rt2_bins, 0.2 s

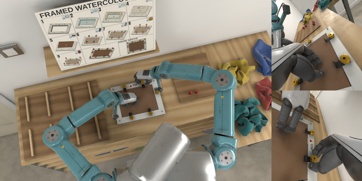R 584 -54 856, 0 0 -100, 54 84 0, 25, tips 14 27 124, 24 67 126, 6 67 125. L 481 46 851, 1 -1 -100, -23 97 -1, 17, tips 16 -34 123, 24 -64 125, 6 -66 125. Base. Camera 65 119 2159, 35 -9 -93, -25 -97 0

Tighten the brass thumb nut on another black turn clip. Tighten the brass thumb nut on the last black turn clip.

0 128 128 130 128 128 128 189 128 128 128 128 128 128 128 128 128 128 128 128 128 128 128 193 128 128 128 128 128 128 128 128 128 128 128 128
